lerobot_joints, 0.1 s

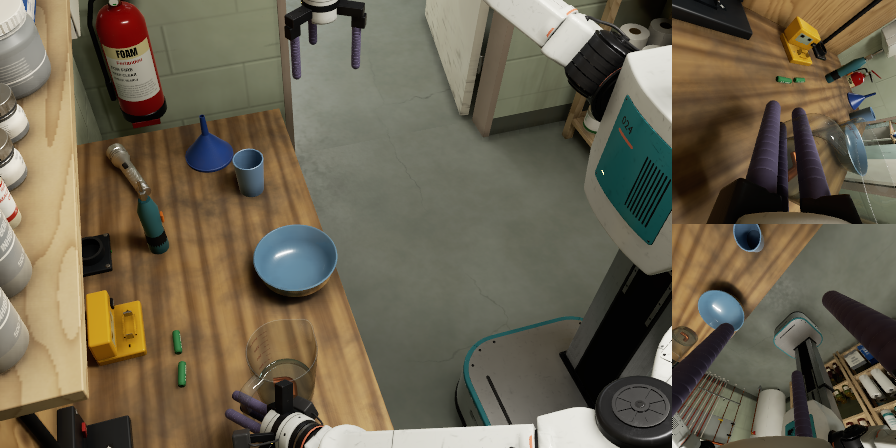R joints 122 59 83 87 48 144 152, 593 -393 357, 0 0 -100, 0 -100 0, 116. L joints 89 33 66 58 7 -33 -19, 882 131 86, 54 -73 -43, -17 -59 79, 19. Torso joints 785. Camera 861 642 1117, -18 -63 -76, -96 28 0
{"right_j1.pos": 121.6, "right_j2.pos": 59.2, "right_j3.pos": 83.3, "right_j4.pos": 86.7, "right_j5.pos": 48.2, "right_j6.pos": 144.3, "right_j7.pos": 152.3, "right_grip.pos": 100, "left_j1.pos": 89.1, "left_j2.pos": 33.5, "left_j3.pos": 66.3, "left_j4.pos": 58.4, "left_j5.pos": 6.6, "left_j6.pos": -32.9, "left_j7.pos": -18.9, "left_grip.pos": 16, "t1.pos": 784.7}

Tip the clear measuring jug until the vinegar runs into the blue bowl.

{"right_j1.pos": 121.6, "right_j2.pos": 59.1, "right_j3.pos": 83.3, "right_j4.pos": 86.6, "right_j5.pos": 48.2, "right_j6.pos": 144.3, "right_j7.pos": 152.2, "right_grip.pos": 100, "left_j1.pos": 89.1, "left_j2.pos": 33.5, "left_j3.pos": 66.3, "left_j4.pos": 58.4, "left_j5.pos": 6.4, "left_j6.pos": -32.6, "left_j7.pos": -19.3, "left_grip.pos": 0, "t1.pos": 784.6}
